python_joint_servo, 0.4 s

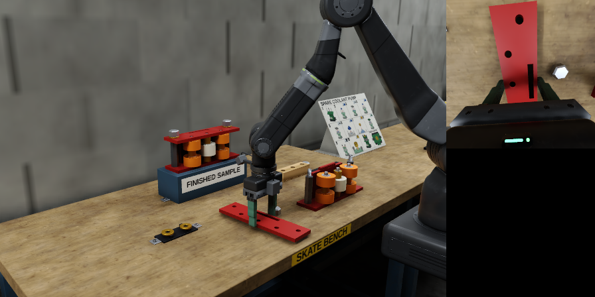R joints -42 48 96 0 36 38, 445 256 22, 0 0 -100, 6 -100 0, 70. Torso joints 510. Base. Camera -263 1031 504, 72 -64 -26, -67 -74 -1
arm.servo_j([-0.729, 0.830, 1.683, -0.002, 0.625, 0.667])
arm.gripper.move(0.070)
torso.move(0.510)
base.move(0.000, 0.000, 0.000)

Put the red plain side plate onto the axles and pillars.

arm.servo_j([-0.672, 0.680, 1.761, 0.001, 0.693, 0.413])
arm.gripper.move(0.060)
